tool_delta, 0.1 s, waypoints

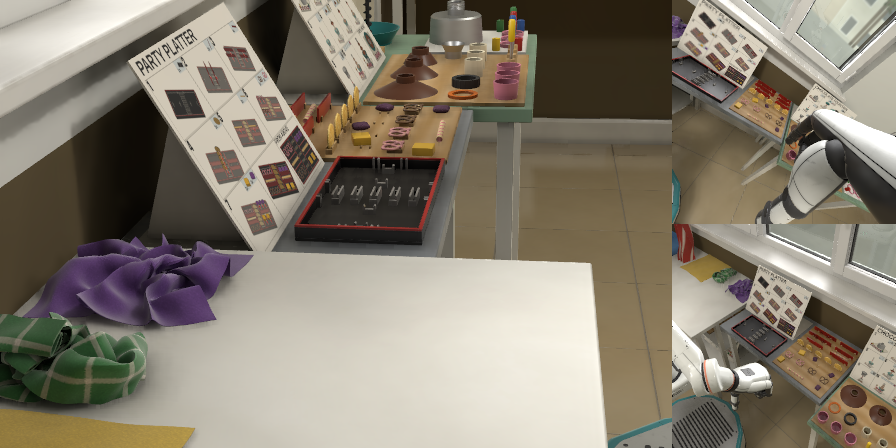R 496 227 1834, 0 100 0, -96 0 28, 88, tips 22 -10 176, 21 138 178, 9 62 106, -14 57 94, -30 55 85. Base. Camera 1266, -1 35 94, 100 4 0

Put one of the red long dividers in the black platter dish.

R501498499500500500485t500513500i500489500m500500500r500500500l500500499
